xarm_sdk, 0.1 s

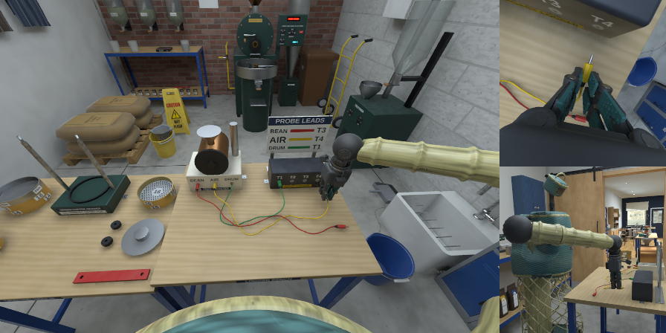R 596 -358 63, 5 0 -100, -4 -100 0, 12. Base. Camera 134 -9 635, 75 -7 -66, -10 -100 0
arm.set_servo_cartesian([596.2, -358.3, 62.7, -179.8, -3.1, -2.5])
arm.set_gripper_position(94)
base.move(0.0, 0.0, 0.0)

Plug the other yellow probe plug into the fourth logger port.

arm.set_servo_cartesian([606.8, -355.9, 62.2, -179.7, -3.1, -2.6])
arm.set_gripper_position(1)
